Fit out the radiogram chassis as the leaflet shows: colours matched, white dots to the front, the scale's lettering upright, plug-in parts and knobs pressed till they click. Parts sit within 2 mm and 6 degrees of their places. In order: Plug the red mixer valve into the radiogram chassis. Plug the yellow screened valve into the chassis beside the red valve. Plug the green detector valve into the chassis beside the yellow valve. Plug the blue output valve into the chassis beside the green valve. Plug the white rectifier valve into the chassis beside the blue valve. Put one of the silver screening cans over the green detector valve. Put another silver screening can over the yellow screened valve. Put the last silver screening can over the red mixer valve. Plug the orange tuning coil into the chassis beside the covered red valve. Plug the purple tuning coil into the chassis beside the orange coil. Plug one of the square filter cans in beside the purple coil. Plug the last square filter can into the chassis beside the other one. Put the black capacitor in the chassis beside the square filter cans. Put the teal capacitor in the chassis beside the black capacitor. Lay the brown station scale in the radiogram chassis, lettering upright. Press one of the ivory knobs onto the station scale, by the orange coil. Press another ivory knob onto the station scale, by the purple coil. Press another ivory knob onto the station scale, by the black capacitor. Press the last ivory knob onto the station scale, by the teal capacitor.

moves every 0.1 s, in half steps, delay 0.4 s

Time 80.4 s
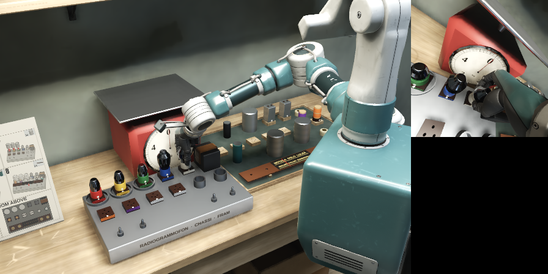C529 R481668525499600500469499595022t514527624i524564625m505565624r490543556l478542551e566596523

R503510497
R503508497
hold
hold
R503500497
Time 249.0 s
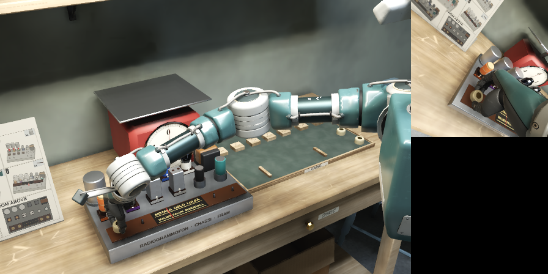C529 R444670454503600498452503588024t515527624i524566625m506566626r490543556l478542551e525608477

hold
R505498499
hold
R505498499
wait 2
R505506499t501517495i499492498m499491496r500500501
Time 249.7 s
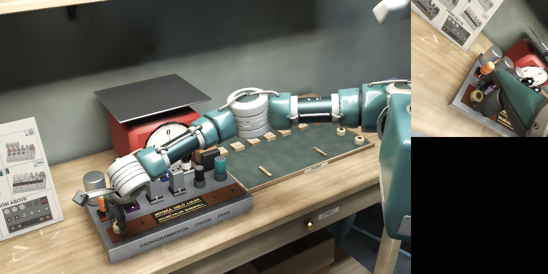C529 R444670454503600498452503588024t515527624i524566625m506566626r490543556l478542551e525608477

R505516499t503528490i498486496m499485494
R505522499t504537484i497481494m499481491
R505522496i497481493
R505522496t503537484i497480493r500500499
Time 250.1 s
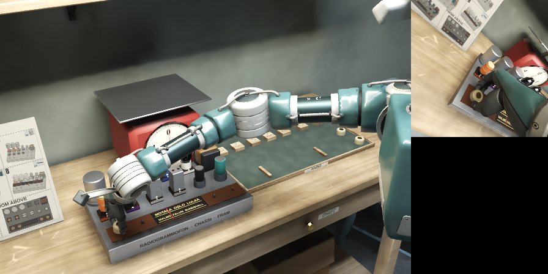C529 R444670454502600498452503588024t515527624i524566625m506566626r490543556l478542551e525608477

R504520498499500497500
R504512498
R505504499
R505502499
